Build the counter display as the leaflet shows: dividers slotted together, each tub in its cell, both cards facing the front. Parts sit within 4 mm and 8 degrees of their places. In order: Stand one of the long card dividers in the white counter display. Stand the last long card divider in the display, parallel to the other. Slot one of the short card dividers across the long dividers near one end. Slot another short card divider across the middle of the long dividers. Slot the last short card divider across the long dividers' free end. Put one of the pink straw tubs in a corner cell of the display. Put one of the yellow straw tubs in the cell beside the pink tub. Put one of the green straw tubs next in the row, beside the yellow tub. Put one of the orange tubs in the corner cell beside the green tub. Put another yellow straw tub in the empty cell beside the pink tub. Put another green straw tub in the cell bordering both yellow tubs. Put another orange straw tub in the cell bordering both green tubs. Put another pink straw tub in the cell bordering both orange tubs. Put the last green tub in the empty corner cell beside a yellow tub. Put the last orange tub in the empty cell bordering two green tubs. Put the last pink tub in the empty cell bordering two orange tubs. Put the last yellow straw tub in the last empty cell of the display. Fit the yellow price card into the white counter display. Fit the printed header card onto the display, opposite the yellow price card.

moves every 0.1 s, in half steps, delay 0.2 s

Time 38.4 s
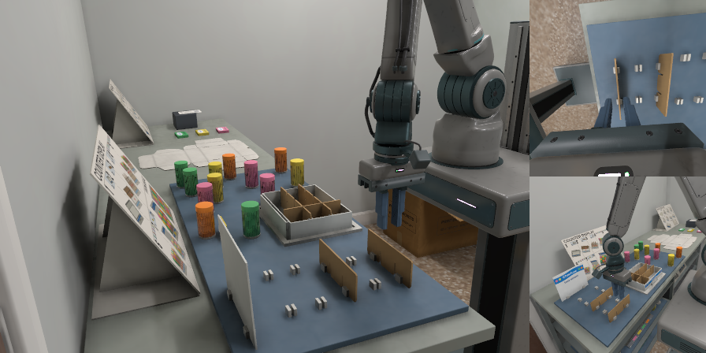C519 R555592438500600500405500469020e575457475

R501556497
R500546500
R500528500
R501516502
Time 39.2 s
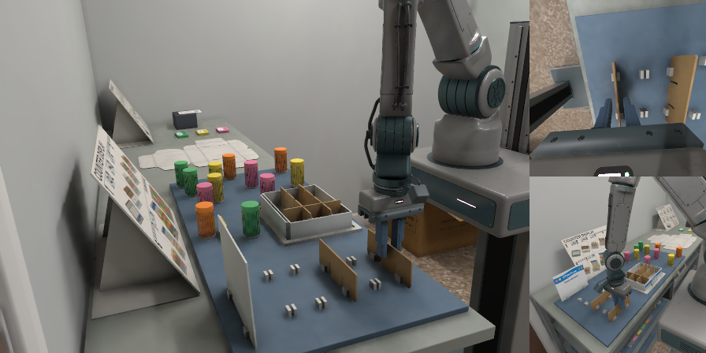C519 R555606437500600500405500469020e568465464

hold
hold
hold
R500498500
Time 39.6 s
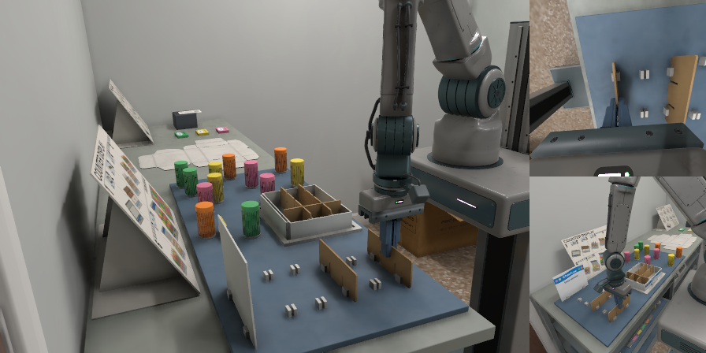C519 R555606437500600500405500469002e568465464

R500488500
R499474503500502500500
R495442508500506500500
R490414521500514500500
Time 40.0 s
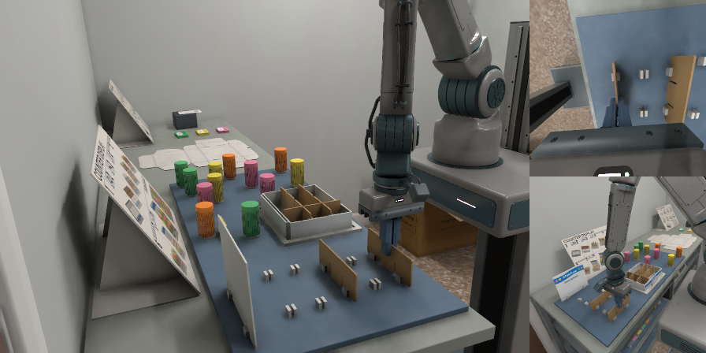C519 R555605437500600500405500469002e568464464

R474402545500532500500
R461414573500550500500
R449446590499564498500
R445476599499572498500
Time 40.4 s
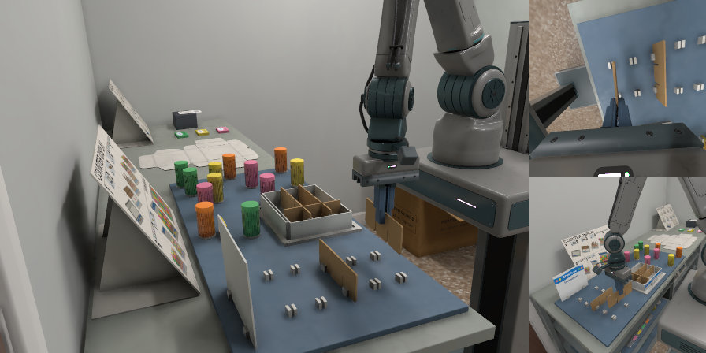C519 R550587445499600500401499489002e579453482

R443494603502574499500
R442500606503574501500
R442500606501574502500
R441500604500576500500
